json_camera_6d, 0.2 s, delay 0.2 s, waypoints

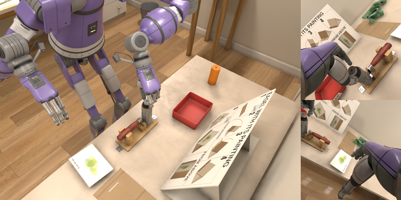R -317 26 775, -2 68 74, 72 52 -46, 96, tips 15 -12 123, 21 106 124, 4 106 125, -13 107 122. L -12 5 889, -1 67 74, -49 -65 58, 22, tips 15 -21 125, 15 -73 125, 6 -43 74, -10 -40 66. Base. Camera 803, 2 -68 -74
{"right": {"position": [-0.317, 0.026, 0.775], "rotation": [0.690, -0.523, 0.500, 0.723, 0.517, -0.457], "gripper": 0.096, "thumb": [0.015, -0.012, 0.123], "index": [0.021, 0.106, 0.124], "middle": [0.004, 0.106, 0.125], "ring": [-0.013, 0.107, 0.122]}, "left": {"position": [-0.012, 0.005, 0.889], "rotation": [-0.873, 0.355, -0.335, -0.488, -0.649, 0.584], "gripper": 0.022, "thumb": [0.015, -0.021, 0.125], "index": [0.015, -0.073, 0.125], "middle": [0.006, -0.043, 0.074], "ring": [-0.010, -0.040, 0.066]}, "base": [0.000, 0.000, 0.000]}

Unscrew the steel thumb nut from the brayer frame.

{"right": {"position": [-0.317, 0.026, 0.775], "rotation": [0.690, -0.523, 0.500, 0.723, 0.518, -0.457], "gripper": 0.096, "thumb": [0.015, -0.012, 0.123], "index": [0.021, 0.106, 0.124], "middle": [0.004, 0.106, 0.125], "ring": [-0.013, 0.107, 0.122]}, "left": {"position": [-0.012, 0.005, 0.889], "rotation": [-0.883, -0.357, 0.304, 0.469, -0.646, 0.603], "gripper": 0.014, "thumb": [0.015, -0.027, 0.125], "index": [0.015, -0.068, 0.125], "middle": [0.006, -0.044, 0.074], "ring": [-0.010, -0.040, 0.066]}, "base": [0.000, 0.000, 0.000]}
